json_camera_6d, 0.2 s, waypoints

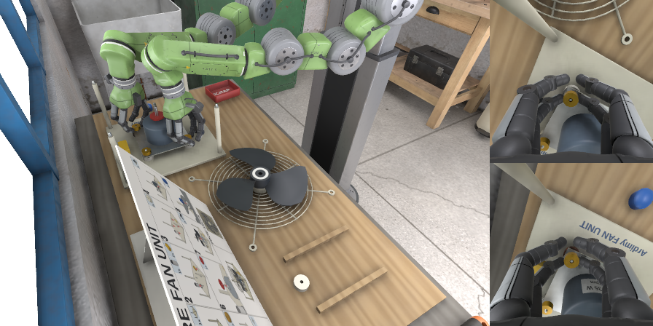R -353 -125 953, -15 64 75, 59 -55 59, 9, tips 18 -14 145, 18 11 145, -18 19 147, -18 -19 147. L -160 -73 902, 17 75 64, -59 60 -54, 8, tips 18 14 145, 18 -10 144, -18 -18 146, -18 18 146. Base. Camera 630, 1 -72 -69
{"right": {"position": [-0.353, -0.125, 0.953], "rotation": [-0.791, -0.533, 0.300, 0.594, -0.552, 0.585], "gripper": 0.009, "thumb": [0.018, -0.014, 0.145], "index": [0.018, 0.011, 0.145], "middle": [-0.018, 0.019, 0.147], "ring": [-0.018, -0.019, 0.147]}, "left": {"position": [-0.160, -0.073, 0.902], "rotation": [0.790, 0.286, -0.542, -0.588, 0.601, -0.541], "gripper": 0.008, "thumb": [0.018, 0.014, 0.145], "index": [0.018, -0.010, 0.144], "middle": [-0.018, -0.018, 0.146], "ring": [-0.018, 0.018, 0.146]}, "base": [0.000, 0.000, 0.000]}

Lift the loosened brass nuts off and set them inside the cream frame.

{"right": {"position": [-0.355, -0.120, 0.947], "rotation": [-0.977, -0.210, -0.036, 0.121, -0.685, 0.719], "gripper": 0.018, "thumb": [0.018, -0.017, 0.146], "index": [0.018, 0.017, 0.146], "middle": [-0.018, 0.017, 0.147], "ring": [-0.018, -0.017, 0.146]}, "left": {"position": [-0.157, -0.080, 0.907], "rotation": [0.978, -0.036, -0.207, -0.115, 0.732, -0.672], "gripper": 0.000, "thumb": [0.018, 0.002, 0.139], "index": [0.018, 0.006, 0.136], "middle": [-0.018, 0.003, 0.136], "ring": [-0.018, -0.003, 0.137]}, "base": [0.000, 0.000, 0.000]}
